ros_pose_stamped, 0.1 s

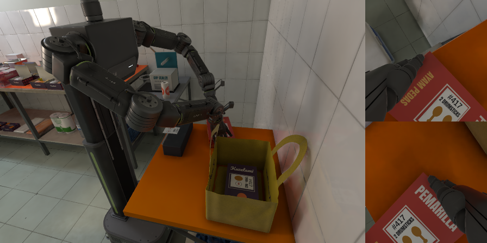R 512 128 93, -16 87 -46, 35 -39 -85, 26, tips 46 87 63, 22 121 80, 4 130 84, -14 122 81, -34 104 71. L 482 217 92, 38 -80 -46, -6 -51 86, 25, tips 46 -87 62, 23 -121 81, 4 -129 85, -15 -121 82, -33 -103 72. Base. Camera 641 -651 622, -33 78 -53, 94 34 -8
right_pose: {position: {x: 0.5116, y: 0.1276, z: 0.0929}, orientation: {x: -0.832, y: -0.195, z: -0.023, w: 0.519}}
right_gripper: {position: 0.0257}
right_thumb: {thumb_x: 0.0464, thumb_y: 0.0875, thumb_z: 0.0625}
right_index: {index_x: 0.0225, index_y: 0.1211, index_z: 0.0801}
right_middle: {middle_x: 0.0038, middle_y: 0.1304, middle_z: 0.0842}
right_ring: {ring_x: -0.0145, ring_y: 0.1216, ring_z: 0.0811}
right_little: {little_x: -0.0336, little_y: 0.1042, little_z: 0.0706}
left_pose: {position: {x: 0.4816, y: 0.2173, z: 0.0920}, orientation: {x: 0.850, y: 0.073, z: 0.183, w: 0.488}}
left_gripper: {position: 0.0249}
left_thumb: {thumb_x: 0.0461, thumb_y: -0.0874, thumb_z: 0.0624}
left_index: {index_x: 0.0226, index_y: -0.1209, index_z: 0.0810}
left_middle: {middle_x: 0.0037, middle_y: -0.1290, middle_z: 0.0852}
left_ring: {ring_x: -0.0148, ring_y: -0.1214, ring_z: 0.0817}
left_little: {little_x: -0.0330, little_y: -0.1027, little_z: 0.0725}
base: {forward: 0.0000, left: 0.0000, turn_left: 0.000}

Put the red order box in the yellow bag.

right_pose: {position: {x: 0.5111, y: 0.1312, z: 0.1030}, orientation: {x: -0.832, y: -0.195, z: -0.023, w: 0.519}}
right_gripper: {position: 0.0255}
right_thumb: {thumb_x: 0.0464, thumb_y: 0.0878, thumb_z: 0.0626}
right_index: {index_x: 0.0225, index_y: 0.1201, index_z: 0.0811}
right_middle: {middle_x: 0.0038, middle_y: 0.1307, middle_z: 0.0841}
right_ring: {ring_x: -0.0155, ring_y: 0.1226, ring_z: 0.0811}
right_little: {little_x: -0.0337, little_y: 0.1050, little_z: 0.0702}
left_pose: {position: {x: 0.4830, y: 0.2134, z: 0.1021}, orientation: {x: 0.850, y: 0.073, z: 0.183, w: 0.489}}
left_gripper: {position: 0.0247}
left_thumb: {thumb_x: 0.0461, thumb_y: -0.0875, thumb_z: 0.0623}
left_index: {index_x: 0.0227, index_y: -0.1206, index_z: 0.0813}
left_middle: {middle_x: 0.0037, middle_y: -0.1288, middle_z: 0.0848}
left_ring: {ring_x: -0.0149, ring_y: -0.1213, ring_z: 0.0818}
left_little: {little_x: -0.0335, little_y: -0.1036, little_z: 0.0704}
